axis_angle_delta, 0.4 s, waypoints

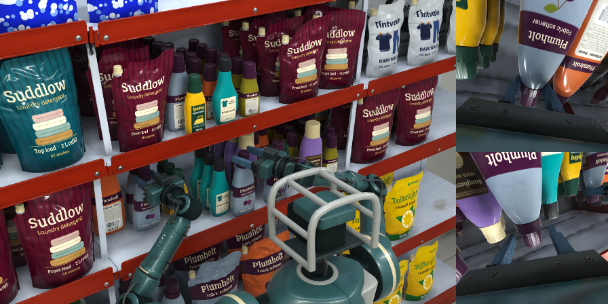R 484 -100 1248, 94 34 0, -34 94 1, 66. L 578 184 1216, 99 11 1, -11 99 0, 43. Base. Camera -830 854 2121, 73 -50 -47, -56 -83 0

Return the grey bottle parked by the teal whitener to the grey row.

right position: -0.1 0.0 0.0; gripper: 1.4
left position: 0.0 -0.1 -0.2; rotation: 0.11 0.99 -0.02 0.5; gripper: 6.5
